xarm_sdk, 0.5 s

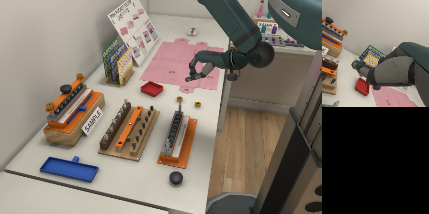R 310 -138 1021, 40 -21 -89, 72 -53 45, 0, tips 58 50 114, 21 45 120, 5 43 114. Base. Camera 365 656 1486, 6 -79 -60, -100 -8 0
arm.set_servo_cartesian([309.5, -137.8, 1020.6, 153.3, -3.6, 55.8])
arm.set_gripper_position(0)
arm.move_thumb(57.7, 49.7, 113.7)
arm.move_index(20.8, 45.4, 119.5)
arm.move_middle(5.3, 42.9, 114.2)
base.move(0.0, 0.0, 0.0)

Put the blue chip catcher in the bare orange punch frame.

arm.set_servo_cartesian([335.9, -94.0, 971.9, 183.1, -24.6, 32.5])
arm.move_thumb(63.6, 50.6, 111.1)
arm.move_index(20.8, 45.5, 119.6)
arm.move_middle(5.2, 42.5, 114.1)
